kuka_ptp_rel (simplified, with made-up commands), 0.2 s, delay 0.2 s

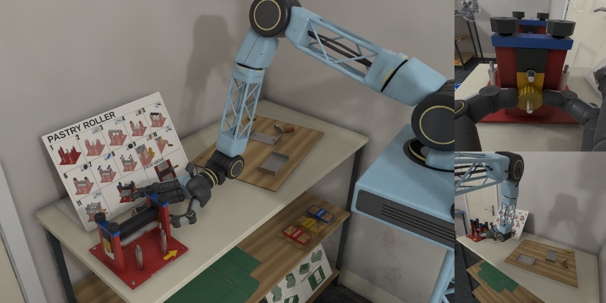R joints 2 68 16 108 -81 -64 93, 649 378 915, 12 97 -20, 99 -12 0, 27, tips 0 -26 152, 30 102 173, 0 24 157, -30 102 173. Torso joints 614. Camera -69 1014 1707, 51 -68 -52, -80 -60 -1

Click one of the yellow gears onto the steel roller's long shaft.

PTP_REL {A1 0.95, A2 -0.27, A3 -0.62, A4 0.52, A5 -1.07, A6 -0.72, A7 0.08}
GRIP(11.6)
SET_thumb({thumb_x 0.0, thumb_y 1.9, thumb_z -1.5})
SET_index({index_x 0.0, index_y -1.7, index_z 0.8})
SET_middle({middle_x 0.0, middle_y -1.8, middle_z -1.9})
SET_ring({ring_x 0.0, ring_y -1.7, ring_z 0.8})
